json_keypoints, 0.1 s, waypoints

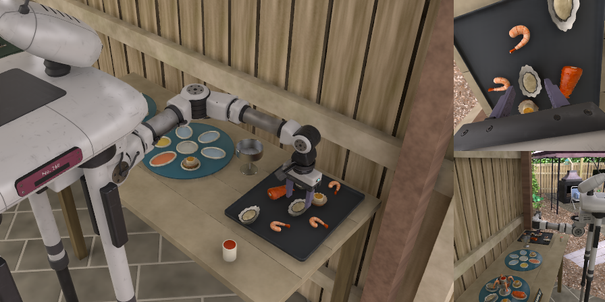R 657 -359 63, 0 1 -100, 11 99 1, 60. Base. Camera -340 -847 1051, 64 49 -60, 61 -79 0
{"arm": {"points": [657.4, -359.5, 182.7, 652.8, -398.5, 62.4, 661.7, -318.7, 63.0]}, "base": [0.0, 0.0, 0.000]}

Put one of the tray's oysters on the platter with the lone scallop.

{"arm": {"points": [657.1, -358.7, 180.8, 653.8, -397.9, 60.5, 661.9, -318.0, 61.1]}, "base": [0.4, -0.9, 0.000]}
